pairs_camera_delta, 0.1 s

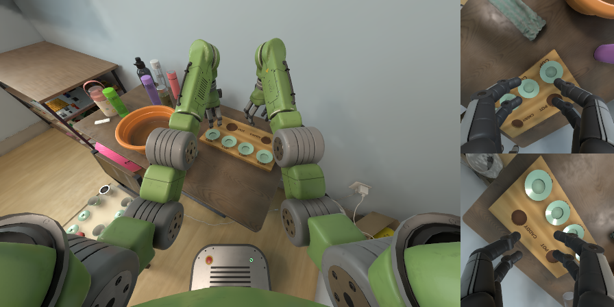R 124 -156 682, 0 59 80, -92 32 -24, 53, tips 18 -34 147, 18 35 147, -18 34 147, -18 -34 147. L -79 -149 678, 0 59 80, -36 -75 56, 52, tips 18 34 147, 18 -34 147, -18 -34 147, -18 34 147. Base. Head 0 53. Camera 1378, 0 -60 -80

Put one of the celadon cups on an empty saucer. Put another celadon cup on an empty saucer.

R: position x=+0 y=+0 z=+0 rotation rx=+0.0 ry=+0.1 rz=-0.1 grip=-1 thumb thumb_x=+0 thumb_y=+0 thumb_z=+0 index index_x=+0 index_y=+0 index_z=+0 middle middle_x=+0 middle_y=+0 middle_z=+0 ring ring_x=+0 ring_y=+0 ring_z=+0 | L: position x=+0 y=+0 z=+0 rotation rx=+0.0 ry=+0.1 rz=-0.1 thumb thumb_x=+0 thumb_y=-1 thumb_z=+0 index index_x=+0 index_y=+0 index_z=+0 middle middle_x=+0 middle_y=+0 middle_z=+0 ring ring_x=+0 ring_y=+0 ring_z=+0 | base forward=+2 left=+6 turn_left=+1.8
